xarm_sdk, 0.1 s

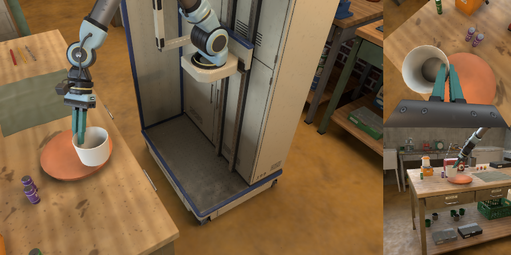R 358 -717 134, 41 -38 -83, -77 -63 -10, 7. Camera 1052 -742 775, -62 37 -70, 51 86 0
arm.set_servo_cartesian([358.3, -716.7, 134.0, -173.3, -33.3, -54.4])
arm.set_gripper_position(77)

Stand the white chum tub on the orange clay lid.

arm.set_servo_cartesian([304.6, -734.3, 135.9, -173.3, -33.3, -59.4])
arm.set_gripper_position(52)
